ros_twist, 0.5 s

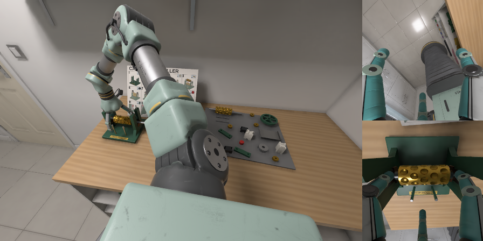R 448 -557 93, -2 -4 -100, -85 52 0, 131, tips 0 -73 147, 68 42 148, -59 34 147. L 453 12 433, 0 0 -100, 0 -100 0, 142, tips 0 82 147, 71 -41 147, -71 -41 147. Base. Head -80 42. Camera 41 -84 582, 13 -73 -67, -98 -18 0

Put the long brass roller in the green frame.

right_twist: {linear: {x: 0.001, y: 0.004, z: 0.069}, angular: {x: 0.00, y: 0.00, z: 0.00}}
right_gripper: {position: 0.111}
right_thumb: {thumb_x: 0.000, thumb_y: 0.024, thumb_z: 0.003}
right_index: {index_x: -0.032, index_y: -0.017, index_z: 0.008}
right_middle: {middle_x: 0.025, middle_y: -0.015, middle_z: 0.004}
left_twist: {linear: {x: 0.000, y: -0.001, z: 0.000}, angular: {x: 0.00, y: 0.00, z: 0.00}}
left_gripper: {position: 0.142}
left_thumb: {thumb_x: 0.000, thumb_y: 0.000, thumb_z: 0.000}
left_index: {index_x: 0.000, index_y: 0.000, index_z: 0.000}
left_middle: {middle_x: 0.000, middle_y: 0.000, middle_z: 0.000}
cmd_vel: {linear: {x: 0.000, y: 0.000}, angular: {z: 0.000}}
head: {pan: 0.00, tilt: 0.00}
